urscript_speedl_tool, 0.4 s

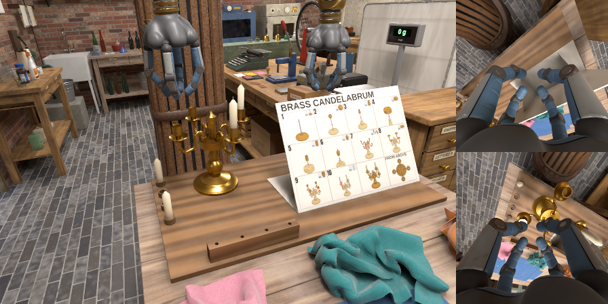R -140 185 760, 2 100 2, 100 -2 -1, 33, tips 0 -27 179, 27 0 179, 0 26 179, -27 0 179. L 297 230 939, 0 100 0, 89 0 46, 40, tips 0 30 179, 30 0 179, 0 -30 179, -30 0 179. Base. Camera 515, -2 44 90, 100 4 0

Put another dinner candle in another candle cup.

speedl(in_tool([0.050, -0.150, 0.143, 0.03, -0.07, -0.20]), a=5) # right
rq_move(211) # right
set_thumb([0.000, 0.000, 0.000]) # right
set_index([0.000, 0.000, 0.000]) # right
set_middle([0.000, 0.000, 0.000]) # right
set_ring([0.000, 0.000, 0.000]) # right
speedl(in_tool([0.001, -0.001, 0.000, 0.00, 0.00, 0.00]), a=5) # left
rq_move(203) # left
set_thumb([0.000, 0.000, 0.000]) # left
set_index([0.000, 0.000, 0.000]) # left
set_middle([0.000, 0.000, 0.000]) # left
set_ring([0.000, 0.000, 0.000]) # left
set_base([0.000, 0.000, 0.000])
